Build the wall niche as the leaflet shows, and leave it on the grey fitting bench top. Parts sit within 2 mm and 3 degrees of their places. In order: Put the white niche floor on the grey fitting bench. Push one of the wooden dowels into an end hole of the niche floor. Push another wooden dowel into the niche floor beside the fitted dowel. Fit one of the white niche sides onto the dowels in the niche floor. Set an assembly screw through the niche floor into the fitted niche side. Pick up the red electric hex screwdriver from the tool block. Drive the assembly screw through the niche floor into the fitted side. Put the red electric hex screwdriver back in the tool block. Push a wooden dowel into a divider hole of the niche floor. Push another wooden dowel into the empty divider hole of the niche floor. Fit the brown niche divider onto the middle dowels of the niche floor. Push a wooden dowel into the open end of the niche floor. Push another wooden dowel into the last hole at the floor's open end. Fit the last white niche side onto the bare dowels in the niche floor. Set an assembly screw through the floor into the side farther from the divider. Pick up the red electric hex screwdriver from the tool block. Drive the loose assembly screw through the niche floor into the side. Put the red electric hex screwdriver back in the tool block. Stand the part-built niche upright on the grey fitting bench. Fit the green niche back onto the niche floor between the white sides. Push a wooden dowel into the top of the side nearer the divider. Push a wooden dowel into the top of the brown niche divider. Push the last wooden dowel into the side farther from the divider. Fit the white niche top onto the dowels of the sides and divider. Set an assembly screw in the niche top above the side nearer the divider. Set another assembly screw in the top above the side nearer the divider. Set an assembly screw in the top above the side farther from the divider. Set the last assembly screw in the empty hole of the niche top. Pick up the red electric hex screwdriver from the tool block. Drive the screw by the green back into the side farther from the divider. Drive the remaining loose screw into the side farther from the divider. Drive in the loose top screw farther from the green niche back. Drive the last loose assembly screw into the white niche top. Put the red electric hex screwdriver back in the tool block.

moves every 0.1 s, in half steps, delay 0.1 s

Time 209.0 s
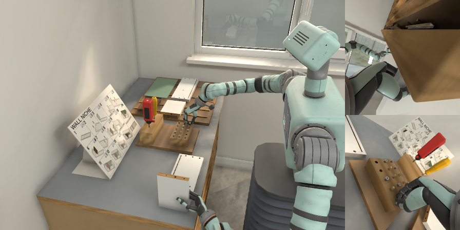C531 R516705566500600500400500490001t513533604i520548605m505546604e611659587 L500707441408471527472499404011t512476604i519452604m505452605e580686358

R502480499 L498490501500500494500
R502466501t501504499i500496499 L493484502497500487500
R502458501m500499499 L491480502496500484500t505460476i497520490m498521487
R502456499 L489478503494500482500
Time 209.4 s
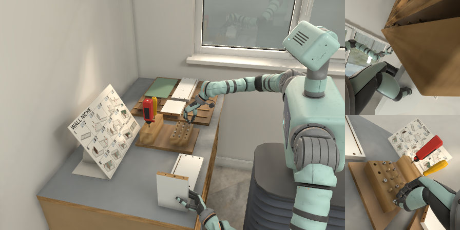C531 R516701566500600500400500490000t513534604i520548605m505546604e611657588 L499706441407476527472500404011t513476604i519452604m505452605e580685357

R502454499m500498499e497484505 L487476503495500480500
R502452499m500499500 L487478503495500480500
R502458501t501502499 L486480505494500482500
R502468501t500501500i499498500m500501501 L486480505495500480500
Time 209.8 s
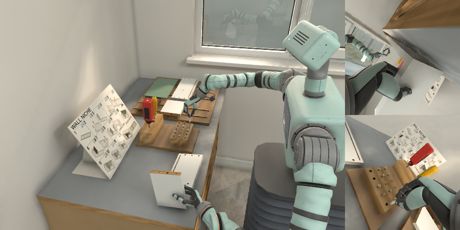C531 R516691566500600500400500490000t513535604i520547605m505545604e610652589 L496702442404492528472500404011t513476604i520452605m506452605e578682354

R502480499 L484480504495500480500
L484482504494500482500
R502496499m500499500 L484484504494498482500
Rt501502499 L482484504495498480500
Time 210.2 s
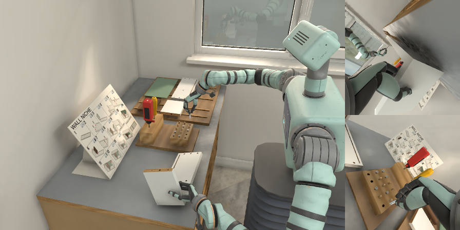C531 R516687566500600500400500490000t512534604i520547606m505545604e610650590 L492700443404507528472500404011t513476604i520452605m506452605e574680354

L484484504495500480500
Rt501501500 L482484504493500480500
Ri500499499m500501500 L482484506493500480500
L482486506495500480500
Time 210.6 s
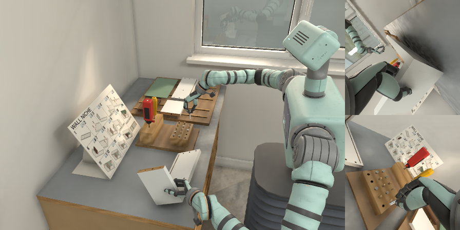C531 R516687566500600500400500490000t513533604i520547606m505544604e610650590 L488698444407524527472500404011t513476604i520452605m506452605e568678354

Ri500499500 L482488506494498482500
L482488506494498482500e464488509
Rt500501500 L482490506495500480500e461482508
L480492505495500480500
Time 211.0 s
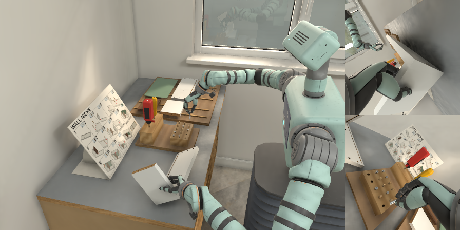C531 R516687566501600500400501490000t513533604i520547606m505545605e610650590 L484696446411538525473500404011t513476604i520452605m506452605e560675355

L480490505493500480500t504459476m497520488
L482492504493500480500
L482492506495498480500
L480494505495498480500
